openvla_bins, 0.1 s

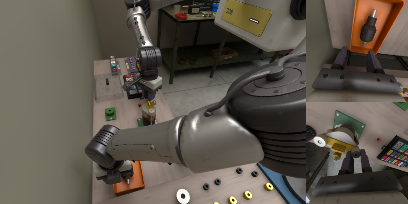R -18 -27 641, -3 72 69, -76 -47 45, 21. L -112 227 467, -2 73 69, 97 -14 18, 50. Base. Camera 591, 3 -73 -69

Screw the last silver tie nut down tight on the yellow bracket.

128 128 128 128 126 125 97 128 128 128 128 128 128 137 128 128 128
